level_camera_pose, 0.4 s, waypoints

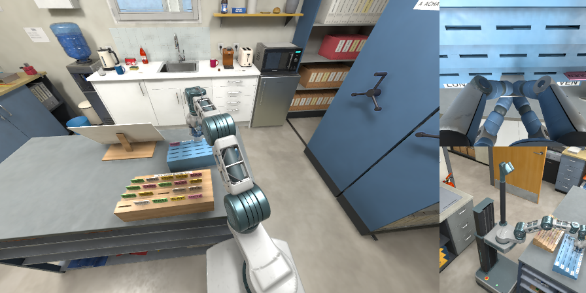R -135 573 697, -6 99 12, -84 -11 53, 3, tips 0 -11 157, 11 0 157, 0 11 157, -11 0 157. Base. Camera 703, 0 70 71, 100 0 0
R466643424494599512416489553003t500500500i500500500m500500500r500500500 B500500500

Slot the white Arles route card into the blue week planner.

R465645424494599512416489553000t500509495i486500492m500484491r514500492
